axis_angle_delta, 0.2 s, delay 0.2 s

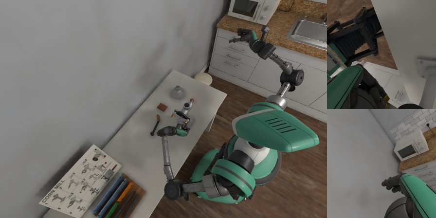R 404 -442 625, 96 6 -27, 6 -100 -2, 96, tips 15 -12 123, 21 106 124, 4 106 125, -13 107 122, -28 104 102. L 417 25 187, 11 -95 -29, 79 -9 60, 0, tips 21 -44 80, 17 -48 125, 6 -44 75, -10 -40 66, -22 -39 59. Base. Camera 157 447 1257, 38 -35 -86, -78 -62 -9

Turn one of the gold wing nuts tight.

right position: 0.1 0.0 0.0
left position: 1.0 0.0 0.0; rotation: 0.42 -0.01 0.91 0.1; thumb: 0.0 0.0 0.0; index: 0.1 0.7 -0.3; middle: 0.0 0.0 0.1; ring: 0.0 0.0 0.0; little: 0.0 0.0 0.0
base: 0.0 0.0 0.0
